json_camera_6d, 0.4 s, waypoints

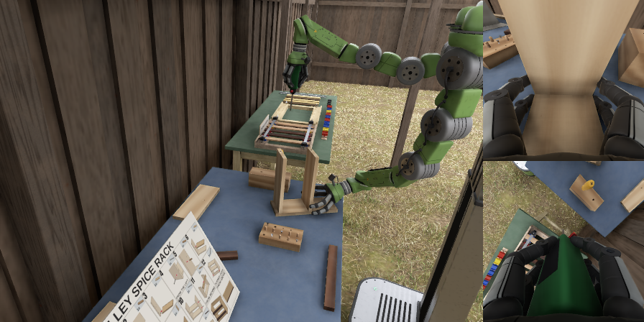R 246 -360 1526, -9 89 44, -91 11 -39, 18, tips 20 -16 145, 18 18 145, -18 18 145, -18 -18 145. L 292 177 1403, -93 37 4, -14 -44 89, 94, tips 18 56 146, 18 -54 147, -18 -54 147, -18 55 147. Base. Camera 790, 3 -90 -43
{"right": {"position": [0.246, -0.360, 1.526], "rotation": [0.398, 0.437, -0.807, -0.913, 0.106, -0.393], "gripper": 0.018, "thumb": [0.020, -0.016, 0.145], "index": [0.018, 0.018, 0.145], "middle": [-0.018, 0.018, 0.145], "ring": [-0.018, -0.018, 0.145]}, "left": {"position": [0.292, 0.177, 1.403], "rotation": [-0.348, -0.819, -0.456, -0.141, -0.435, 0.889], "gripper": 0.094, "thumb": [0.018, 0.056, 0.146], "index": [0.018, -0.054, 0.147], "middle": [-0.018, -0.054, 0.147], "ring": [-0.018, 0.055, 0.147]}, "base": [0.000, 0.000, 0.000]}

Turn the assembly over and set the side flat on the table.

{"right": {"position": [0.246, -0.361, 1.525], "rotation": [0.398, 0.437, -0.806, -0.913, 0.106, -0.393], "gripper": 0.003, "thumb": [0.018, 0.013, 0.129], "index": [0.019, -0.024, 0.119], "middle": [-0.017, -0.024, 0.119], "ring": [-0.017, 0.023, 0.120]}, "left": {"position": [0.293, 0.176, 1.401], "rotation": [-0.341, -0.821, -0.457, -0.141, -0.436, 0.889], "gripper": 0.099, "thumb": [0.018, 0.059, 0.147], "index": [0.018, -0.057, 0.146], "middle": [-0.018, -0.057, 0.146], "ring": [-0.018, 0.058, 0.146]}, "base": [0.000, 0.000, 0.000]}
